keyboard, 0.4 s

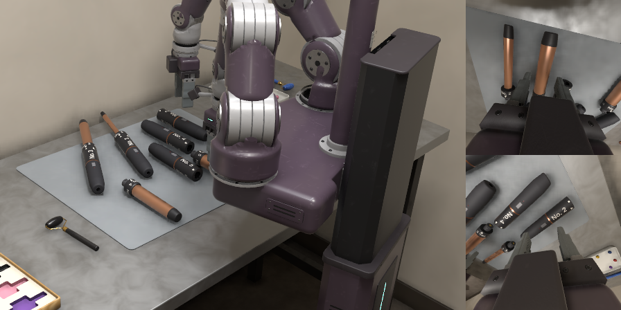R -64 862 1828, 1 100 0, -33 0 94, 56. L 40 902 1612, 0 100 0, -68 0 -73, 50. Base. Camera 1814, 4 49 87, 100 -7 0

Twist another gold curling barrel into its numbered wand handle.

L> a42 r3 w36
